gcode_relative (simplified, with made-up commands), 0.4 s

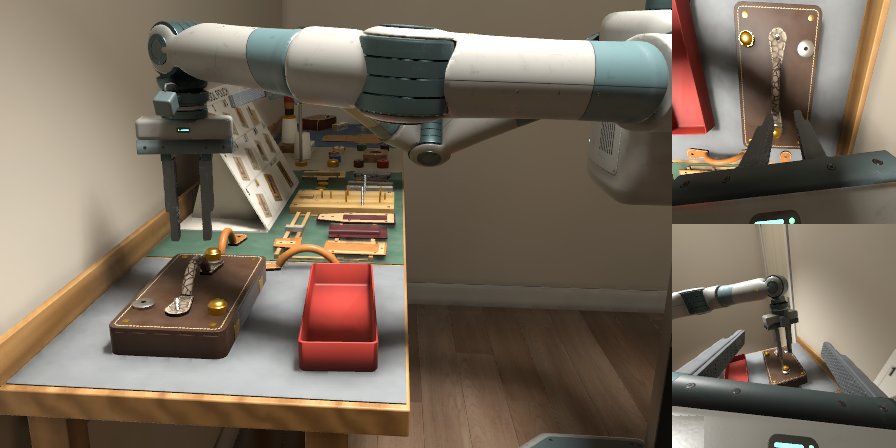R 711 -16 282, 24 97 -7, 93 -25 -26, 128. L 768 269 108, 0 1 -100, 98 21 1, 34. Base. Camera 456 1162 398, 11 -95 -29, -99 -11 0

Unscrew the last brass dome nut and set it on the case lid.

T1 G91 G1 X0.0 Y-0.5 Z0.0
T2 G91 G1 X-6.7 Y-23.3 Z-20.7 A-0.1 B0.0 C-22.6 S33.7
